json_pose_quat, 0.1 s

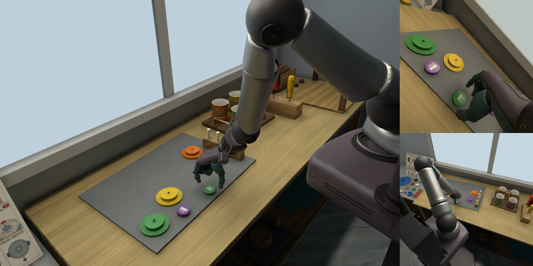R 412 270 48, 0 -1 -100, 84 54 0, 40, tips 15 9 125, 15 85 126, 7 44 74, -10 41 66, -22 39 60. Base. Camera -215 655 645, 76 -43 -49, -52 -85 -5
{"arm": {"position": [0.412, 0.270, 0.048], "rotation": [0.002, 0.480, 0.877, -0.003], "gripper": 0.040, "thumb": [0.015, 0.009, 0.125], "index": [0.015, 0.085, 0.126], "middle": [0.007, 0.044, 0.074], "ring": [-0.010, 0.041, 0.066], "little": [-0.022, 0.039, 0.060]}, "base": [0.000, 0.000, 0.000]}

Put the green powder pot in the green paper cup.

{"arm": {"position": [0.413, 0.271, 0.041], "rotation": [-0.001, 0.480, 0.877, 0.000], "gripper": 0.037, "thumb": [0.015, 0.013, 0.125], "index": [0.015, 0.083, 0.126], "middle": [0.007, 0.044, 0.073], "little": [-0.021, 0.039, 0.060]}}
